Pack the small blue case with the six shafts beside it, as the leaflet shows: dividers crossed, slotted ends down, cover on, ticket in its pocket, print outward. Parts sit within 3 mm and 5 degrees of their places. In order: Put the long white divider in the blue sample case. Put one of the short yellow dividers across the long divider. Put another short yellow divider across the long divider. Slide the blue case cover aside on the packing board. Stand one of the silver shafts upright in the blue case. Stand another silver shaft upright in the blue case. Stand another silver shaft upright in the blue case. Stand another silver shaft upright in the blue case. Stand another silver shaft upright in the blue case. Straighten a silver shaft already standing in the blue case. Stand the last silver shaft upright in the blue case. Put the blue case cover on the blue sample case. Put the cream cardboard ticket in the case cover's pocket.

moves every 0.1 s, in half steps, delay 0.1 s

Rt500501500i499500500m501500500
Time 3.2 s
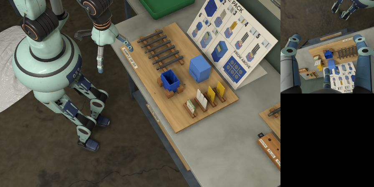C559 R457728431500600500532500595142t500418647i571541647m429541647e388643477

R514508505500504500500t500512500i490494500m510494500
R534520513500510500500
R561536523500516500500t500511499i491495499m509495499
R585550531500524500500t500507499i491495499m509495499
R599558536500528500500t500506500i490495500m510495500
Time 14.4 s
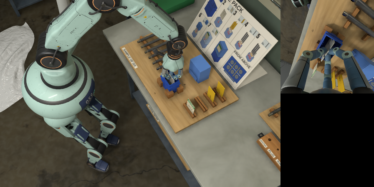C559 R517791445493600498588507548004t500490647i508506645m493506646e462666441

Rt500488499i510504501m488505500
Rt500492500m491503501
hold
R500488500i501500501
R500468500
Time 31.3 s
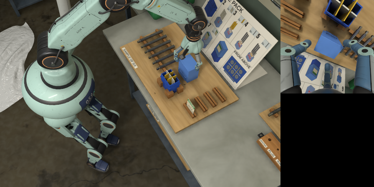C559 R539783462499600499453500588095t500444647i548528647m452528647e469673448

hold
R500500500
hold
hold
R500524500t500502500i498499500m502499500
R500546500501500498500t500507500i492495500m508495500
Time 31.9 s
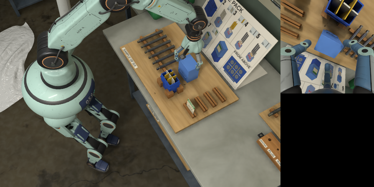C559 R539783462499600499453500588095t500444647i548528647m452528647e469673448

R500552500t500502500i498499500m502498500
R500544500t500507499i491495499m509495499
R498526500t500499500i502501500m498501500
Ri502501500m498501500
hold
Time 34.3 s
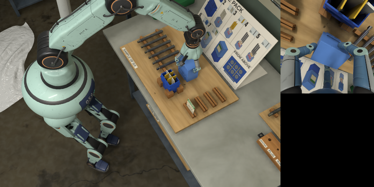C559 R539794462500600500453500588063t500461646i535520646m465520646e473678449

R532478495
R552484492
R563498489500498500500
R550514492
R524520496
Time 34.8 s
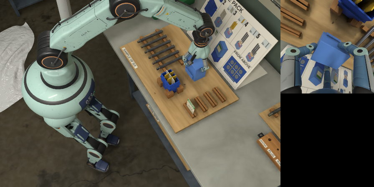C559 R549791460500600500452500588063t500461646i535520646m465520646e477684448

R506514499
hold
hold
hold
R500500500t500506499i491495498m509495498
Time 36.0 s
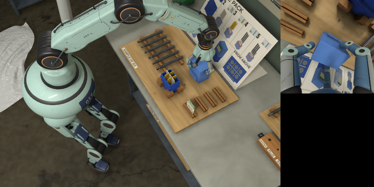C559 R552794460500600500452500588077t500454646i541523647m459523646e479687448

R500490500
R500470500
R495450505498506500500
R484440512498516500500
R469452524499530502500
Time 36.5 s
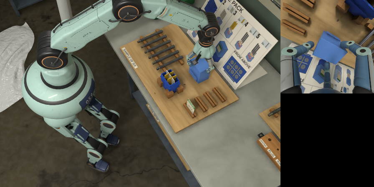C559 R552788460500600499453501588080t500452646i542524646m458524646e477684448

R451476538499548504500
R441496547497560505500
R438500550497562505500
R439502547497562505500
R442504542499564504500
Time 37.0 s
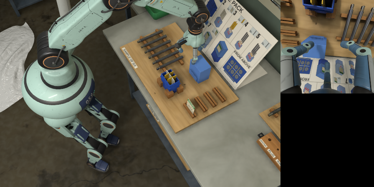C559 R539782470497600498496502600080t500452646i542524646m458524646e469675453

R449516535499562504500
R457530527497562505500
R469542516497562505500
R477554507497564505500
R480558503497562505500
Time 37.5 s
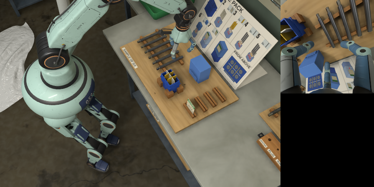C559 R526788479493600498553505585080t500452646i542524646m458524646e467672457

R482556500499558504500
R485546499499546502500
R490530500498530500500
R494514501500516500500
R498506500500508500500
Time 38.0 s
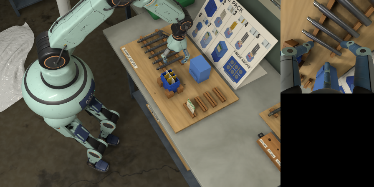C559 R522801479490599500585509552080t500452646i542524646m458524646e471678458

R500502500500502500500
hold
hold
Rt500488500i493496501m506496501
Rt500489500i496498502m505497502
Rt500485499i495497502m505497502
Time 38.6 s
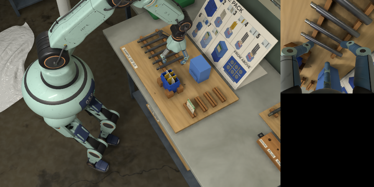C559 R521802479489599501587509549080t500450647i541523647m459524646e471678458

Rt500487498i495497501m506497501
Ri493496500m507496500
Rt500493499i493496500m507496500
Rt500495500i493496500m507496500
Ri493496500m507496500
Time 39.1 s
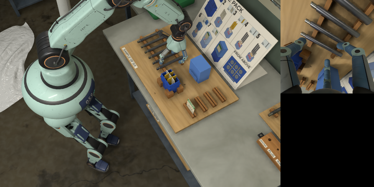C559 R521802479489599501587509549079t500431645i532518648m468518648e471678458

Rt500496500i493496499m507496499
Rt500496500i493496499m508496499
Rt500496500i493496499m508496499
Rt500496500i493496499
R500502500t500495499m503498499
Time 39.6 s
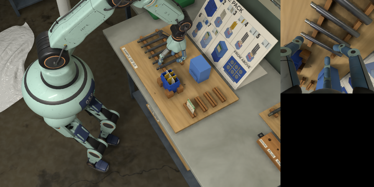C559 R521802479489599501587509549068t500424645i522513648m479513647e471678458

R500520500t500494499
R502538500500500498500t500494499i498499500
R500542500t500495499
R500532500t500495499
R500518500t500495499
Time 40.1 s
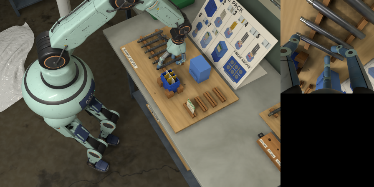C559 R522808479490600500587508549067t500416644i517510647m482511646e474682459

Rt500496499
Rt500497499i501500500
R498504500t500497499i502501500
Ri495496501m505497501
Rt500498500i495496501
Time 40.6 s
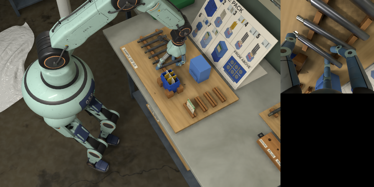C559 R522810479490599500587509549071t500408641i515509646m482511646e475683459

Rt500498500m505497501
Rt500497499m506497500
Rt500493496m505497500
Rt500489492m505497500
Rt500486489m506496499
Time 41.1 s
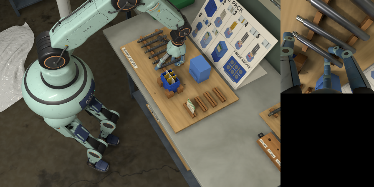C559 R522810479490599500587509549067t500402639i510505647m487507648e475683459

Rt500491492i498499499m508495497
Rt500499500m510494496
Rt500504504i496498500m509495495
Rt500505505m505497496
Rt500504503i496498499m500501498
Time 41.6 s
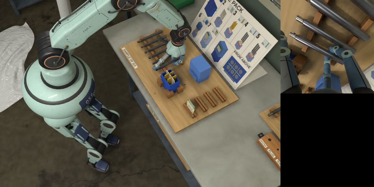C559 R522810479490600500587508549069t500392631i512505648m494503647e475683459

Rt500503502i496498499m495505500
R500498500499500502500t500501500m496505500
R505490503489500513500t500499499i497498500m495506502
R510480508481498523500i497497500m496505503
R511470510477498526500i497497499m500501502
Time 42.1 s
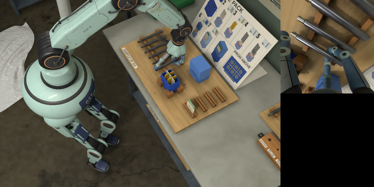C559 R522809479486599497587513548067t500396635i508503648m490507646e476685460

R508466506481500525500t500499500i496498499m504497500
R505474503489500515500i496498499m504495500
R502490500495500505500
hold
hold
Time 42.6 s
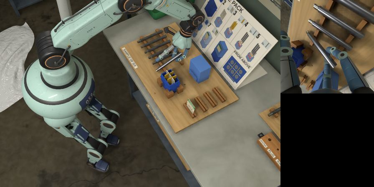C559 R523803480470594484582534546068t500395634i507501649m489507649e479691465

Rt500501500i502501500m499501499
Ri504502501m496503500
Ri504503500
R500500500t500499499i503502500m496502499
Rt500500501i500500499m499500499
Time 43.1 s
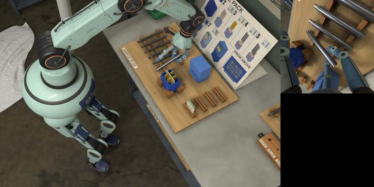C559 R523803480470594484582534545072t500396634i510502650m485509650e479692465

Rt500501501i496498499
R500498500t500500501
Ri495498500
hold
Ri494498499
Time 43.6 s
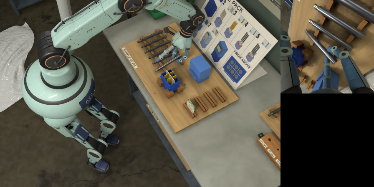C559 R523803480470594484582534545074t500395634i510502650m482509649e479691465

hold
hold
Ri502507500m510496496
Ri501509500
Ri500510500
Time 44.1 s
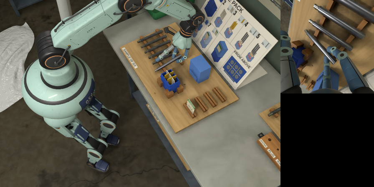C559 R523803480470594484582534545074t500395634i509503651m481509649e479691465

Ri500509500
Ri502506500m505499498
Ri503502499m505499498
hold
hold
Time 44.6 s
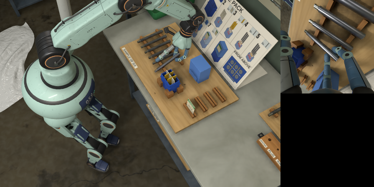C559 R523803480470594484582534545076t500395634i515515652m489506646e479691465

Ri500501499m504499498
Ri500502499
Ri500503499m503499499
Rm502499499
Rt500519510i492489496m497501502
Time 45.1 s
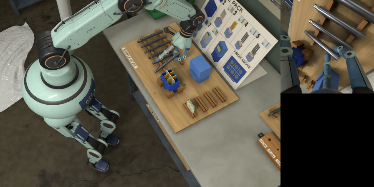C559 R523803480470594484582534545076t500395634i518517651m492506645e479691465

R500486500499500502500t500535512i493488496
R498470500497500505500m497501501
R493462497499500502500t500523503i496495497
R491462496501500498500t500522500
R488460493504500493500t500521500
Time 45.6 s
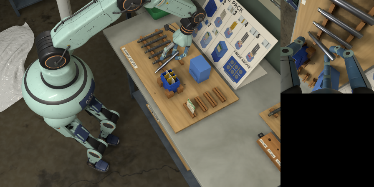C559 R522798480468593483582536545051t500430646i514507648m487507647e477689464

R483460490506500490500t500518500
R479460489507500488500t500513500
R476462487507500486500t500512500
R474468486507500486500t500512500
R472472484509500486500t500512500
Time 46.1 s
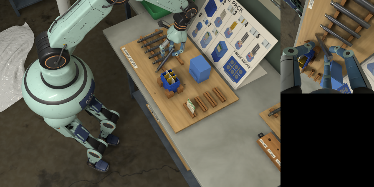C559 R518788477478597488585525547033t500457647i513507647m487507647e468675459

R472476484509500486500t500512500
R472480484507500486500t500512500
R474484484507500486500t500512500
R474486486507500488500t500512500
R476490485507500488500t500512500
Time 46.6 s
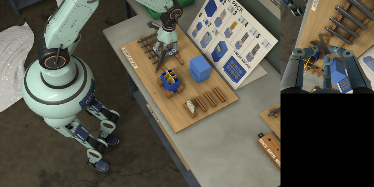C559 R510782473492600495587509548020t500475647i513507647m487507647e456662453

R479492489507500488500t500500499i495498498m505497498
R486496493t500502497i489494494m511494494
R495498497t500508494i482489489m518489489
Rt500513493i481489488m519490488
Ri483491489m517491489
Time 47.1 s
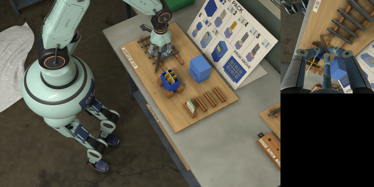C559 R506780471500600500587500549011t500481646i510505646m490505646e449657450

R500494500
R502474500
R507450496
R525420484
R544396469
